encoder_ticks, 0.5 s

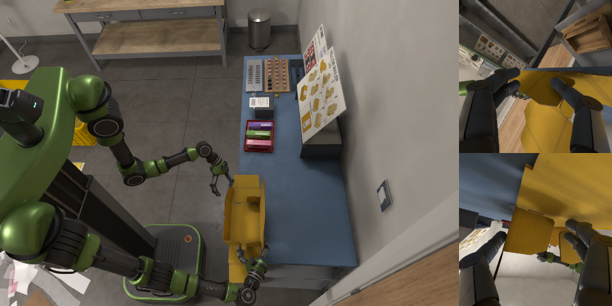R joints 7 22 48 -93 68 -51, 589 -63 841, -17 86 -47, -89 -34 -31, 94, tips 0 -56 145, 12 55 146, -12 55 147. L joints 25 -11 101 41 -66 -157, 447 198 845, 14 -82 -55, 80 42 -42, 48, tips 0 33 145, 12 -33 147, -12 -32 147. Torso joints 667. Base. Camera 620 -424 2155, -10 54 -83, 100 4 -9
2128,2303,2591,994,2825,1469,94,0,-56,145,12,55,146,-12,55,147,2336,1922,3200,2510,1301,264,48,0,33,145,12,-33,147,-12,-32,147,667,0,0,2048

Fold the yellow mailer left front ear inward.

2127,2304,2574,1010,2828,1430,94,0,-54,146,12,59,146,-12,56,147,2226,1953,3166,2518,1435,176,49,0,33,145,12,-32,146,-12,-33,147,667,0,0,2048
